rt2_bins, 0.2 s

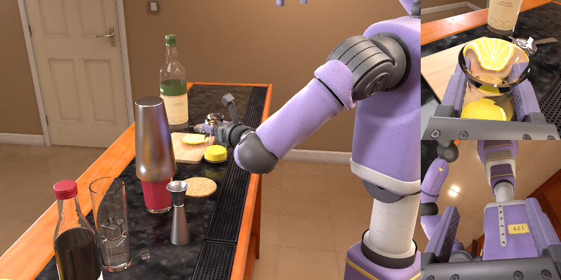R 328 36 455, 0 0 -100, 0 -100 0, 68. L 482 167 115, 100 -3 -6, -3 -100 0, 43. Camera -422 791 538, 76 -52 -39, -57 -82 -2

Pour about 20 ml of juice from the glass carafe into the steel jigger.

0 128 128 128 128 128 128 0 102 140 138 134 131 132 131
